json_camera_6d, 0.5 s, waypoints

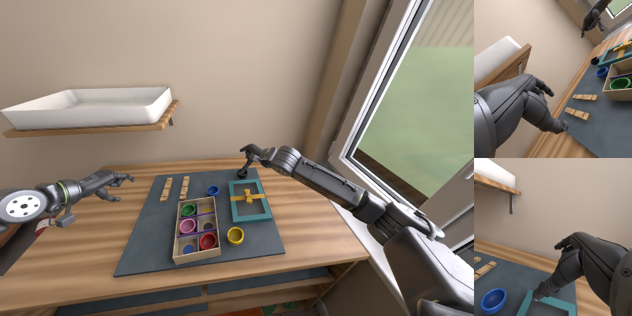R 21 7 616, -59 47 65, -3 -83 56, 60, tips 13 -11 103, 13 88 104, 5 36 62, -9 34 56, -18 33 50. L -355 98 499, 18 46 87, -43 83 -35, 37, tips 13 -6 105, 13 -72 106, 5 -37 62, -8 -34 56, -18 -33 50. Base. Camera 553, 0 -81 -58
{"right": {"position": [0.021, 0.007, 0.616], "rotation": [-0.803, -0.312, -0.507, -0.033, -0.827, 0.562], "gripper": 0.060, "thumb": [0.013, -0.011, 0.103], "index": [0.013, 0.088, 0.104], "middle": [0.005, 0.036, 0.062], "ring": [-0.009, 0.034, 0.056], "little": [-0.018, 0.033, 0.050]}, "left": {"position": [-0.355, 0.098, 0.499], "rotation": [0.884, 0.308, -0.351, -0.430, 0.832, -0.352], "gripper": 0.037, "thumb": [0.013, -0.006, 0.105], "index": [0.013, -0.072, 0.106], "middle": [0.005, -0.037, 0.062], "ring": [-0.008, -0.034, 0.056], "little": [-0.018, -0.033, 0.050]}, "base": [0.000, 0.000, 0.000]}

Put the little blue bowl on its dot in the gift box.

{"right": {"position": [-0.101, 0.051, 0.624], "rotation": [-0.796, 0.137, -0.590, -0.404, -0.846, 0.349], "gripper": 0.060, "thumb": [0.013, -0.010, 0.103], "index": [0.014, 0.089, 0.104], "middle": [0.005, 0.036, 0.062], "ring": [-0.009, 0.034, 0.056], "little": [-0.018, 0.033, 0.051]}, "left": {"position": [-0.355, 0.098, 0.499], "rotation": [0.884, 0.309, -0.351, -0.430, 0.832, -0.351], "gripper": 0.036, "thumb": [0.013, -0.006, 0.104], "index": [0.013, -0.072, 0.105], "middle": [0.005, -0.037, 0.062], "ring": [-0.008, -0.034, 0.055], "little": [-0.018, -0.034, 0.049]}, "base": [0.000, 0.000, 0.000]}
